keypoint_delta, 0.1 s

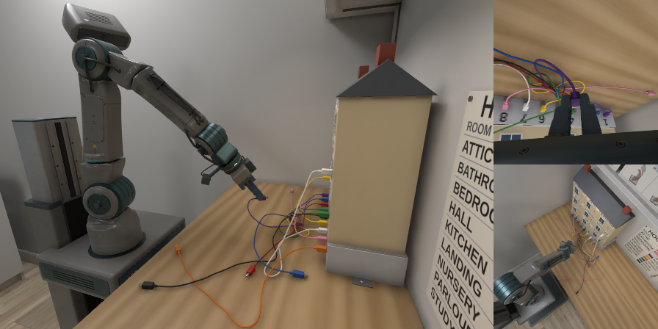R 32 284 690, 57 80 20, -25 -6 97, 11. Base. Camera 1268, 0 26 96, 100 2 0

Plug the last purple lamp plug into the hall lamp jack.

R518495513501497483513499463 B500500500
